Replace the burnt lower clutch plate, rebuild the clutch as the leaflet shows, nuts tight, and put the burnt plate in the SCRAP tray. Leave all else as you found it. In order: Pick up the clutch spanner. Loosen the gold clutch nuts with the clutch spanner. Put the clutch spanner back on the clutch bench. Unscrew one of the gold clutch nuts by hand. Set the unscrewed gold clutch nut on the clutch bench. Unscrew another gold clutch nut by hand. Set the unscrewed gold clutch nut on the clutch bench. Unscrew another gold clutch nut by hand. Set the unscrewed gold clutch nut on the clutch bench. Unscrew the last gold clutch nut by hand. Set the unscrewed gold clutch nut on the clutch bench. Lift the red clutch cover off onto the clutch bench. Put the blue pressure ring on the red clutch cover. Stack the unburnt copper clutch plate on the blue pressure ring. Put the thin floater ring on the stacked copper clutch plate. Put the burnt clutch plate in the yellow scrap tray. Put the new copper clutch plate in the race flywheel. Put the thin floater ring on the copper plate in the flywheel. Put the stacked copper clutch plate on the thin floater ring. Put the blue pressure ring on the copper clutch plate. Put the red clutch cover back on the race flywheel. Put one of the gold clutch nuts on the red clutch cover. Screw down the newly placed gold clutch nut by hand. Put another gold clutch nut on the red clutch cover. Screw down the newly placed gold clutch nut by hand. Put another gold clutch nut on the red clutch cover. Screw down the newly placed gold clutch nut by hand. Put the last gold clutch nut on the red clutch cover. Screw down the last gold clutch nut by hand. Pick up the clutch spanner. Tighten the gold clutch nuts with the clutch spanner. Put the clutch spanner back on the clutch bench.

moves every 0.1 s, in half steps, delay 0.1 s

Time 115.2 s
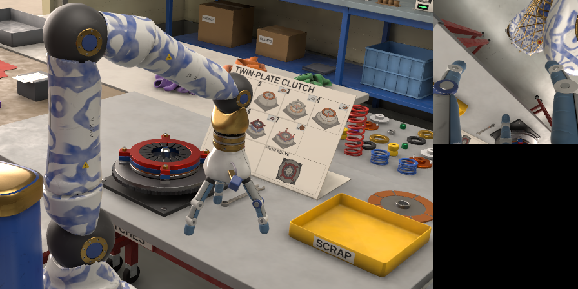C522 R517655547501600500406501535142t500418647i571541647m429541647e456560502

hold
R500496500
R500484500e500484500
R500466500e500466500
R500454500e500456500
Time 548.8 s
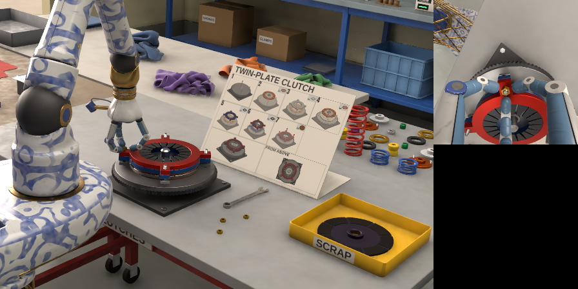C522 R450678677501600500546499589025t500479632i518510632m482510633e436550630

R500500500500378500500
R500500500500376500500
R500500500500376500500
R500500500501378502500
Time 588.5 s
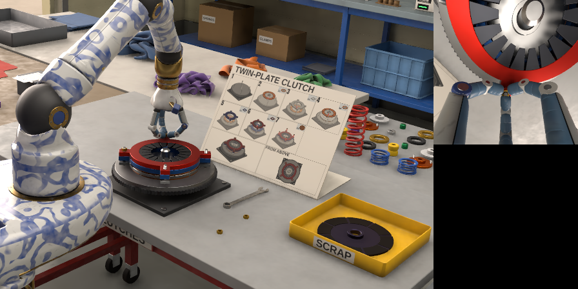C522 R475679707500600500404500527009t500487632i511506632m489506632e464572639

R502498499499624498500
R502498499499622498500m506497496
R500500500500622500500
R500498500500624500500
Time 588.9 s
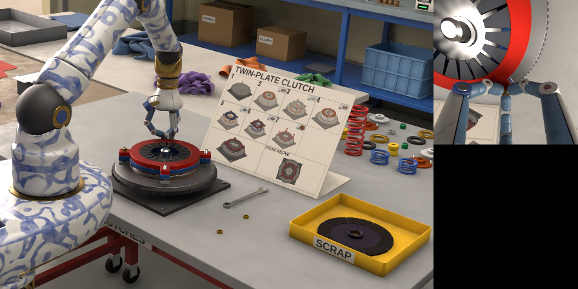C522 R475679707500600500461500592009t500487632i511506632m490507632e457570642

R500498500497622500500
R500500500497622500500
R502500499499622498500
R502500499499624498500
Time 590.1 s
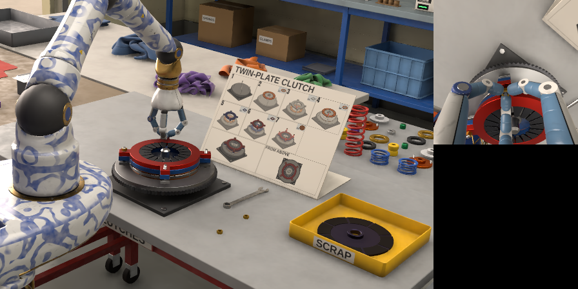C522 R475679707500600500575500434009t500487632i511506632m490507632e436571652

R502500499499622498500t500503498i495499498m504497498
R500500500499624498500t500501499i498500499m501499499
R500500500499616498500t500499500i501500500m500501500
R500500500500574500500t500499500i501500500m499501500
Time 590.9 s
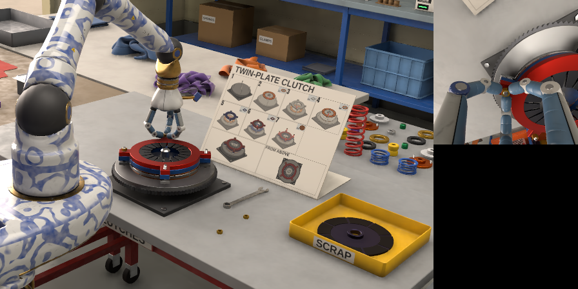C522 R475679707500600500497500400015t500484632i513507632m487508632e428574655

R500500500501376502500m494503500
R499500498501378502500
R499498498501378502500t500499501m498501501
R500498500503376500500
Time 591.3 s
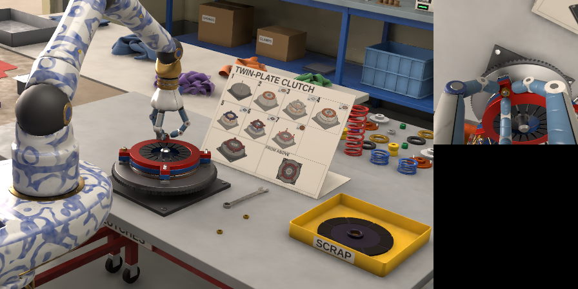C522 R475679707500600500576500435025t500480632i517510632m481511632e435571652

R500500500501376502500m501500501
R500500500500378500500
R501500502501378502500
R500500500501376502500
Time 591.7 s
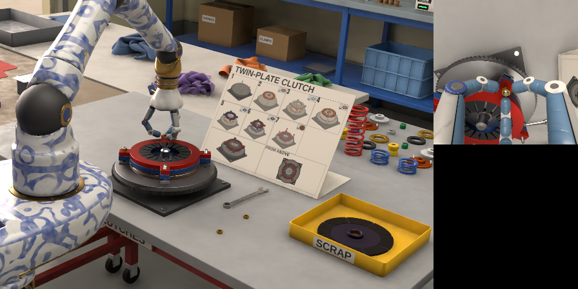C522 R475678707500600500598500519025t500479633i518510632m482510632e441569649

R500500500501376502500
R500500500501378502500t500501500
R502500499501378502500t500502499
R506500498500378500500
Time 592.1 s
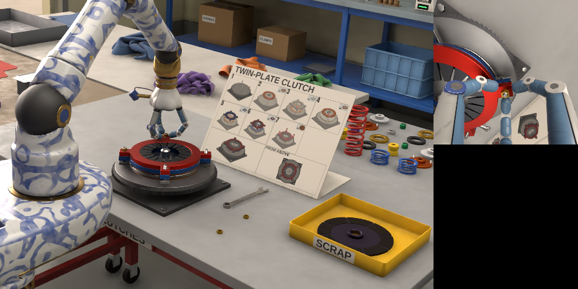C522 R474678707500600500546500589026t500477634i518510632m482511633e448569646

R513502497500378500500m500499500
R520502496501376502500t500504498
R527502498503376500500i500500501
R504500499501376502500t500501500
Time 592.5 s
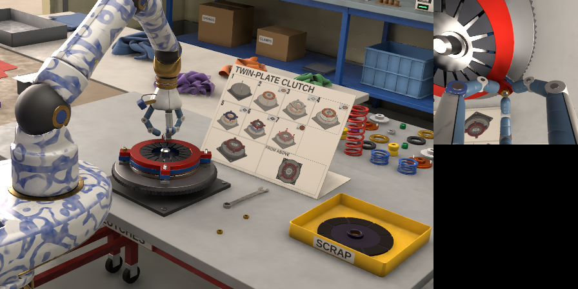C522 R476679706500600500460500592024t500480632i518510632m483510632e455569643

R494498500501376502500t500499500
R497500500501376502500m500501500
R502502499500376500500
R500500500502376499500
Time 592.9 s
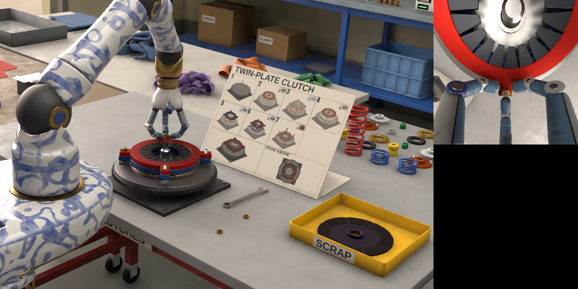C522 R475679706500600500403500525024t500480632i518510633m483510633e463571640

R498500501501376502500t500502501i497499500m502498500
R500500500501378502500t500505501i495498500m504497500
R500498500501378502500i495497500
R499498498503378500500t500505500i495497500m505498500
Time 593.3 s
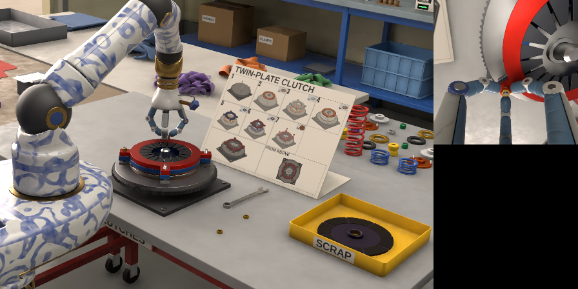C522 R475679707500600500420500440018t500483633i514509633m485508633e469574637

R500500500503386500500t500504500i495497500m505498500
R502500499500426500500t500502500i499500500m504498500
R500500500500472500500t500501498i498498498m501499498
Rt500503497i496496496m504497496
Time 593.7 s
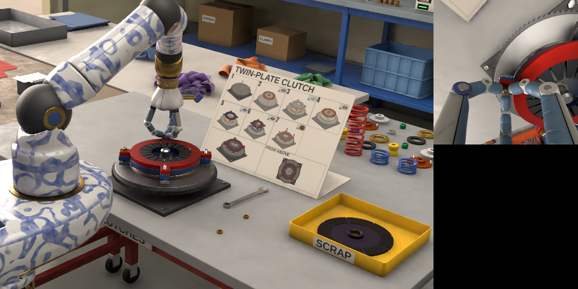C522 R475678707500600500474500403012t500486634i511507634m488507634e474578634

Ri495496496m505497496
R500500500500508500500
R500500500500550500500
R500500500500596500500m504498497
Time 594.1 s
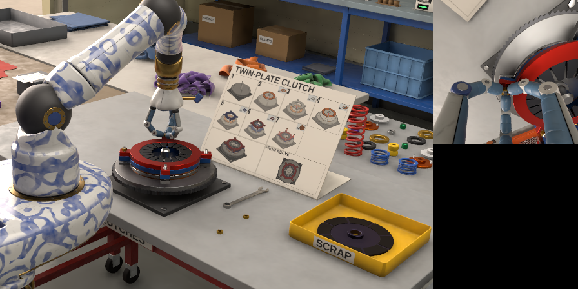C522 R475679706500600500468500405010t500486632i511506632m489507632e474578634

R500500500499618498500t500503498
R500498500497622500500t500504498i495497497m505497497
R500498500498624501500i494497496m505497496
R500500500500624500500m506496496
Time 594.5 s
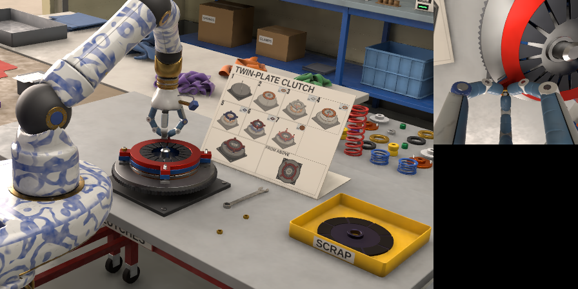C522 R475679707500600500408500461010t500487632i511506632m489507632e469574637

R500500500499624498500
R500500500497622500500
R500498500497622500500i494496496
R502498499499622498500
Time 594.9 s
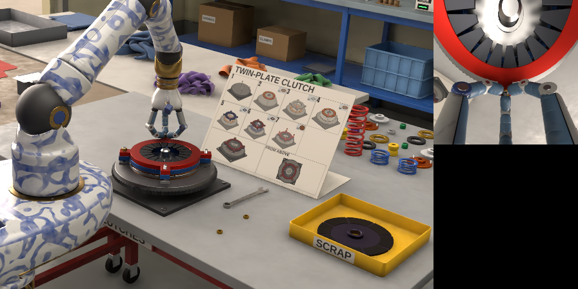C522 R475679707500600500412500548009t500487632i510506632m489506632e462571640

R502500499499624498500
R502500499500624500500
R502500499500622500500
R502500499499622498500
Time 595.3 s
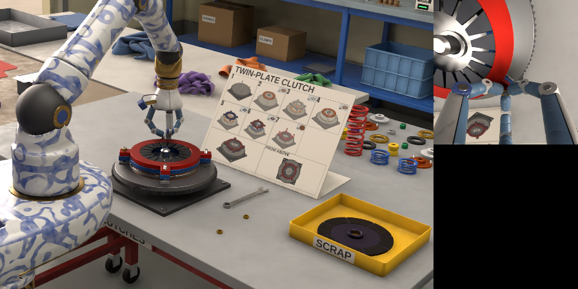C522 R475679707500600500483499598009t500487632i510506632m489506632e455569643

R502500499497622500500
R502500499498624501500
R500500497500624500500
R500500497499624498500
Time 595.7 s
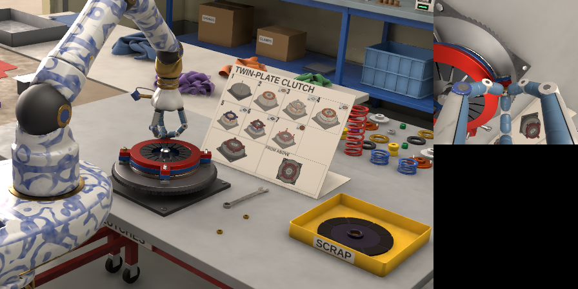C522 R475679707499600500566500575009t500487632i511506632m489506632e448569646

R500500497499622498500
R499500498499622498500
R499500498499624498500
R499500498498622501500
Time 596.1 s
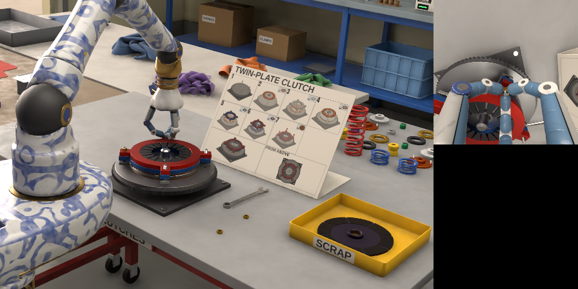C522 R475679707500600500600500495009t500487632i511506632m489506632e441569649

R500500500500622500500
R500500500499622498500
R499500498499622498500
R500500500499622498500t500503498i495497497m504498497
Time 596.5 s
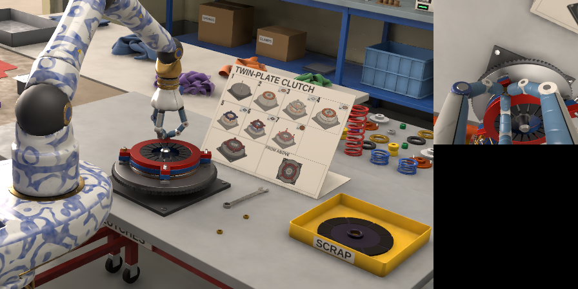C522 R475678707500600500559500419009t500487632i510506632m489506632e434571652

R500500500499624498500t500501499i498499499m501499499
R500500500499616498500t500499500i501500500m499500500
R500500500500574500500t500498500i501501500m499500500
R500500500500520500500t500498500i502501500m499501500
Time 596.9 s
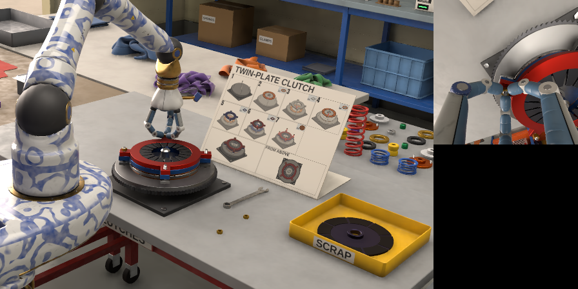C522 R475678707500600500479500402012t500486632i511506632m488507632e428574655

R500500500500458500500t500497500i502501500m498501500
R500500500500410500500t500495500i506504500m495503500
R500500500500388500500i507504500
R500500500500384500500i507504500
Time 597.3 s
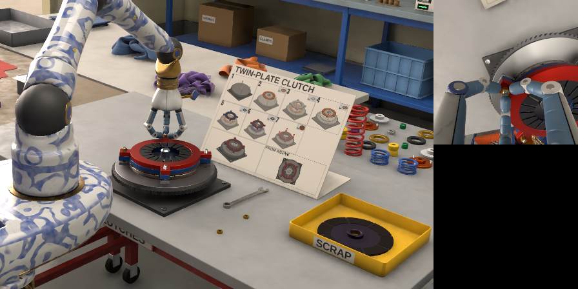C522 R475678707500600500516500401020t500481632i515508632m484508632e429573655

R500500500501384502500i502501500
R502500499501386502500t500502500i498499500m502499500
R502500499501386502500t500502500i496498501m504498501
R500500497501386502500t500502500
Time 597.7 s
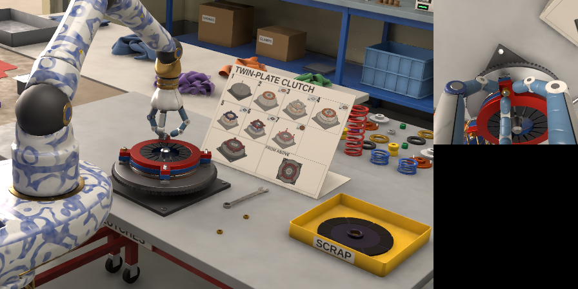C522 R475679707500600500584500446024t500479633i518510632m484509632e436571652

R499500498501386502500i500499500m504498501
R498500501501394502500m504498500
R498500501500432500500m504498500
R498500501500474500500m504498500
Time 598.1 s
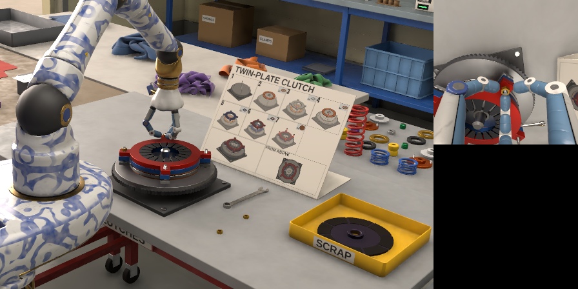C522 R475678707500600500598500521020t500480633i518512634m488506632e442569649

Rt500502499i496497498m502500499
Rt500505497i493496496m505498496
R500502500500506500500t500506496i491495494m507497494
R499500498500540500500t500504497i494496496m505498496
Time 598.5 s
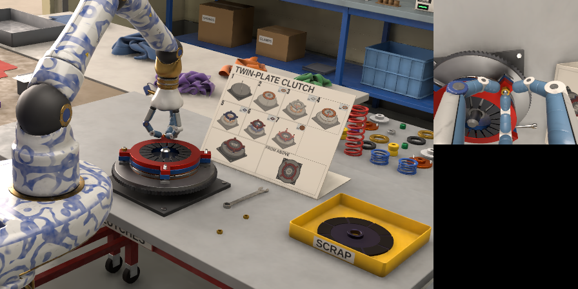C522 R475678707500600500597500526018t500481633i517511633m489506632e443569648

R499500498500576500500t500502499
R499500498497594500500i493498496m505497497
R499500498497598500500t500501500i490499496m506495496
R499500498499600498500t500502499i489500495
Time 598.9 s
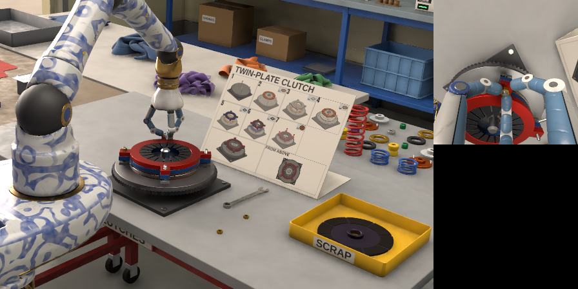C522 R475679707500600500597500474017t500485631i520505632m489508632e440570650

R497500497499600498500t500501499i490501495
R500500497499600498500t500499500i491504497m503496497
R500500497500592500500t500496502i494508499m497499499
R502498496500560500500t500494503i497511501m493501501
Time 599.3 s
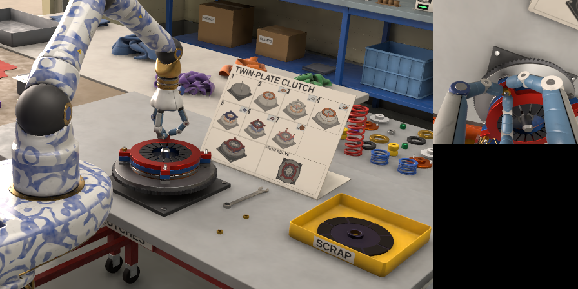C522 R475679707500600500557500418016t500485630i520498631m490510631e434571653

Ri501508502m492501501
R500500500499506498500m494502501
hold
R500500500t500498500
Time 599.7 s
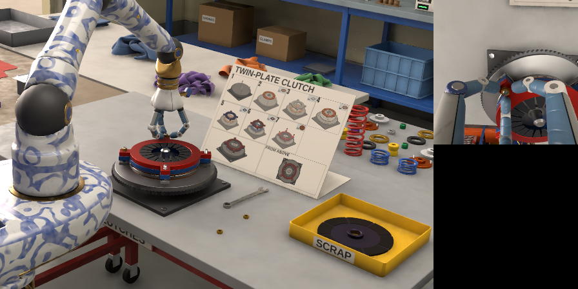C522 R475678707500600500541500409023t500481632i517510632m483510632e432572653

hold
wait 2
R500482500m500500501
R502464496500496500500t500501500
R513458473502482499500
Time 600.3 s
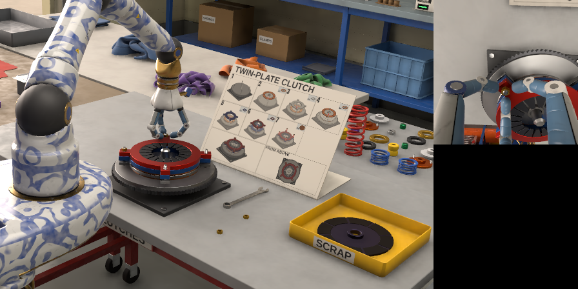C522 R475677707500600500541500409025t500479632i517510632m482510632e432571653

R528464447500466500500
R539478423501450502500
R547494408500438500500
R549502401500434500500
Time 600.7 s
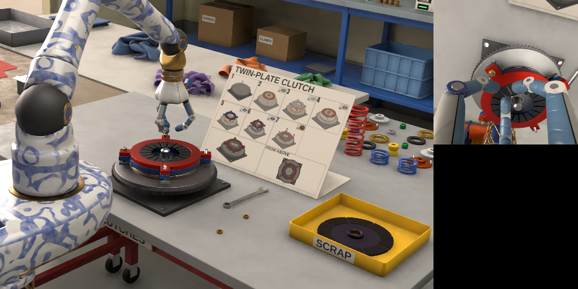C522 R480670697500600500560500420025t500480632i517510632m482510633e435563645

R548502400498434501500
R550502400500434500500
R550504400500432500500
R550504400500432500500
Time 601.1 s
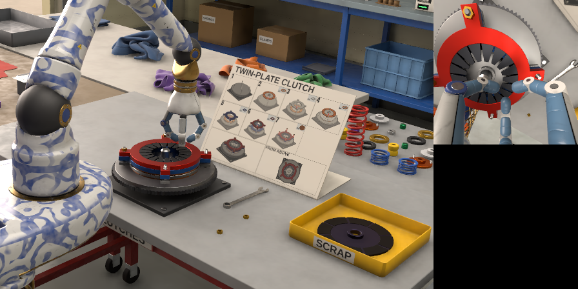C522 R490671676500600501590500457025t500480632i517510632m482510633e443555634

R549506401500432500500
R547514402500434500500
R547524405497434500500
R547538408497438500500
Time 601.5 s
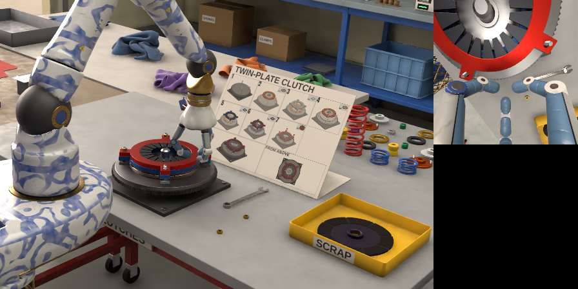C522 R500673655500600501600500505025t500480632i517510632m482510633e453552623

R544548411500440500500
R544554414500444500500
R542558418502444499500
R539556423502448499500
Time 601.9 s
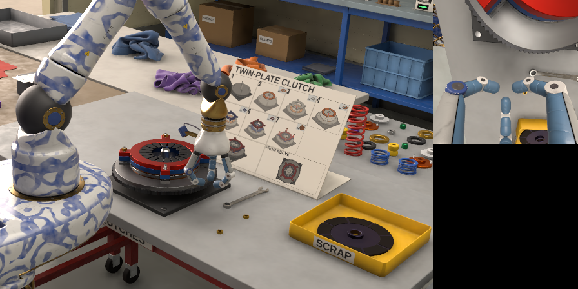C522 R510682635500600500588500547025t500480632i517510632m482510633e465555615

R534550430500452500500
R526538448500464500500
R516524467499478498500
R507510483500490497500
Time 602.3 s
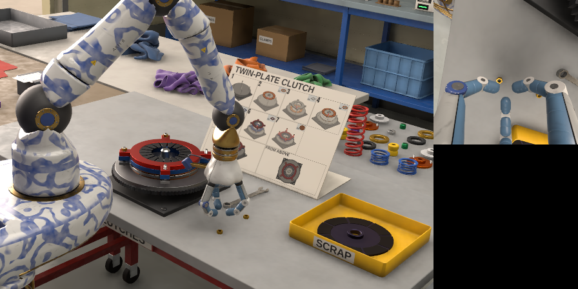C522 R517693621499600501567500574025t500480632i517510632m482510633e477561606

hold
R502500499500500500500
hold
hold
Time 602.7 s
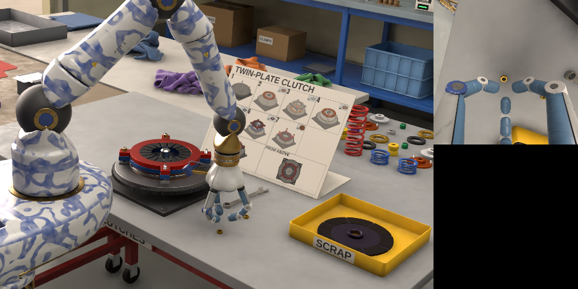C522 R518695619500600501564499577025t500480632i517510632m482510633e478562605

hold
R497506500500514500500
R496514498500528500500
R496522498499544498500
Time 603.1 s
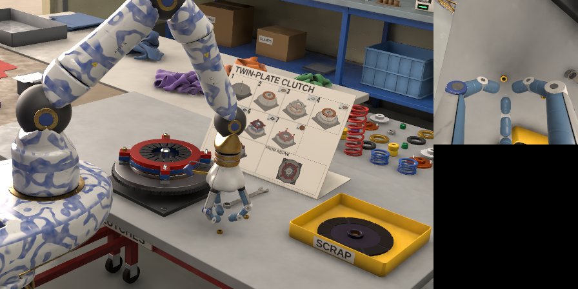C522 R518695619500600501567500575025t500480632i517510632m482510633e478562605

R495528497497552500500
R496530498498540501500
R499528498500520500500
R499524498
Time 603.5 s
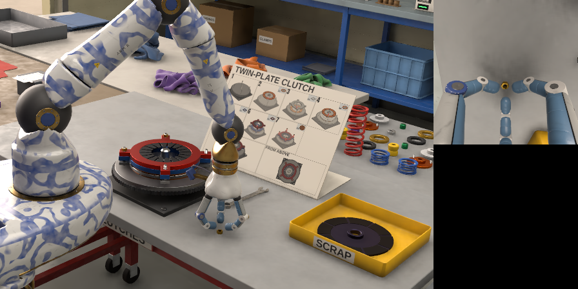C522 R517701618500600500586500550025t500480632i517510632m482510633e480566609

R497518500
R500508500
R500502500500500500500
hold
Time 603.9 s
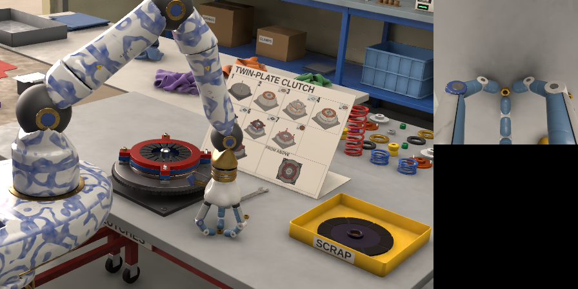C522 R517704618500600500588500548024t500480632i517510632m482510632e482568610

hold
Rt500504500i496498500m504498500
hold
Rt500504500i496498500m504498500
Rt500504500i496498500m504498500
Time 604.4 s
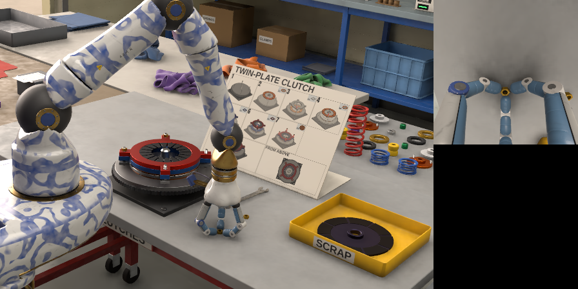C522 R517704618500600500588500548017t500483632i514508632m485508632e482568610

R500504500i496498501m504498501
Rt500503501i496498501m504498501
R500506500t500499500i500500501m500500501
Rt500501499i498499498m502499498
Rt500502498i497498497m504498497
